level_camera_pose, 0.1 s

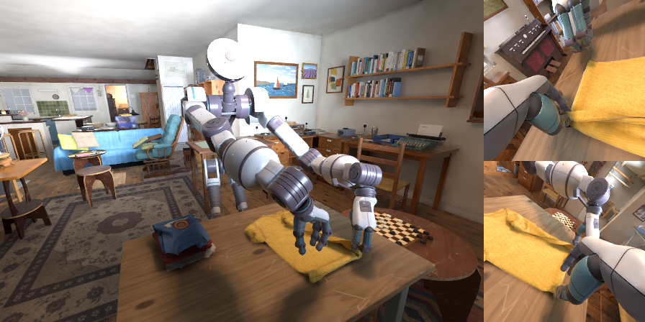R 198 428 566, -1 100 0, 85 0 52, 35, tips 21 30 153, 30 86 154, 6 86 155. L 395 493 649, 2 100 3, 28 -4 96, 0, tips 23 -51 151, 34 -69 154, 6 -65 152. Base. Camera 1308, 0 27 96, 100 2 0
R549607391499600500585500552035t500500500i500500500m500500500 L599623412502600503528496596000t500500500i500500500m500500500 B500500500

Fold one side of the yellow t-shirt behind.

Ri500499500 L598623411506599509536489593000t503471486i495520491m501508497
